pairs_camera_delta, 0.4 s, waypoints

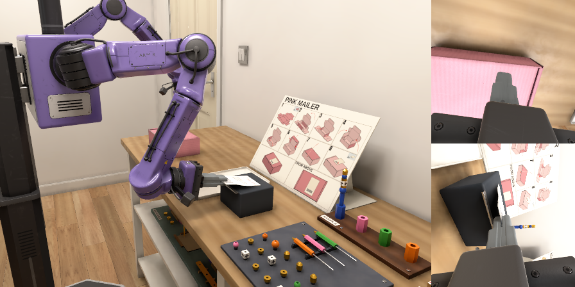R 15 101 942, 89 4 46, 16 -96 -22, 0. L -122 -115 1478, 20 96 21, 43 11 -90, 0. Base. Camera 474, 0 -95 -30

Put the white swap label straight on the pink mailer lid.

R: position x=-12 y=-67 z=+36 rotation rx=-0.4 ry=-0.2 rz=+0.5 grip=-1 | L: position x=+0 y=+0 z=+0
